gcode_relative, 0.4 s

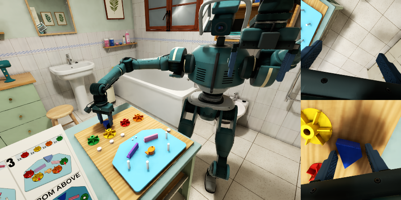R 418 -516 39, 0 1 -100, 10 -100 -1, 56. L 402 108 383, 0 0 -100, 0 100 0, 110. Base. Camera 885 11 527, -78 -40 -48, -43 90 -5

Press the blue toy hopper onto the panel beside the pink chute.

T1 G91 G1 X-0.5 Y0.3 Z-9.2 A-0.3 B0.0 C0.3 S29.7
